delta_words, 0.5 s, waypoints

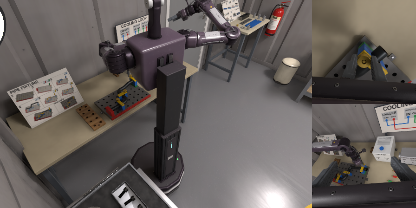R 120 559 1463, -85 50 16, 36 33 87, 110. L -217 1010 1387, 0 100 0, 99 0 -13, 27. Base. Camera 1126, 0 70 71, 100 0 0

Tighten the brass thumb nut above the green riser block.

R right 0 L right 0 cw 61 open 10 B500500500
